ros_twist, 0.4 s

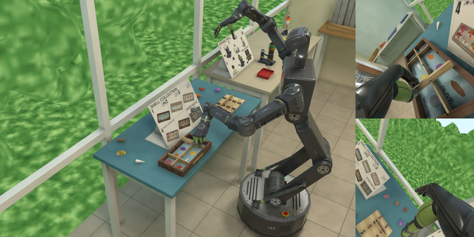R 484 -213 511, 0 0 -100, 100 0 0, 96, tips 15 -12 123, 21 106 124, 4 106 125, -13 107 122, -28 104 102. L 526 352 63, -10 10 -99, -34 -94 -6, 1, tips 15 -38 125, 24 -54 126, 6 -54 126, -10 -42 57, -22 -41 52. Base. Camera 256 1972 1398, 20 -79 -57, -97 -24 0

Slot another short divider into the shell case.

right_twist: {linear: {x: 0.000, y: 0.000, z: 0.000}, angular: {x: 0.00, y: 0.00, z: 0.00}}
right_gripper: {position: 0.096}
right_thumb: {thumb_x: 0.000, thumb_y: 0.000, thumb_z: 0.000}
right_index: {index_x: 0.000, index_y: 0.000, index_z: 0.000}
right_middle: {middle_x: 0.000, middle_y: 0.000, middle_z: 0.000}
right_ring: {ring_x: 0.000, ring_y: 0.000, ring_z: 0.000}
right_little: {little_x: 0.000, little_y: 0.000, little_z: 0.000}
left_twist: {linear: {x: -0.004, y: 0.002, z: -0.018}, angular: {x: 0.00, y: 0.03, z: 0.00}}
left_gripper: {position: 0.000}
left_thumb: {thumb_x: 0.000, thumb_y: 0.000, thumb_z: 0.000}
left_index: {index_x: 0.000, index_y: 0.000, index_z: 0.000}
left_middle: {middle_x: 0.000, middle_y: 0.000, middle_z: 0.000}
left_ring: {ring_x: 0.000, ring_y: 0.000, ring_z: 0.000}
left_little: {little_x: 0.000, little_y: 0.000, little_z: 0.000}
cmd_vel: {linear: {x: 0.000, y: 0.000}, angular: {z: 0.000}}
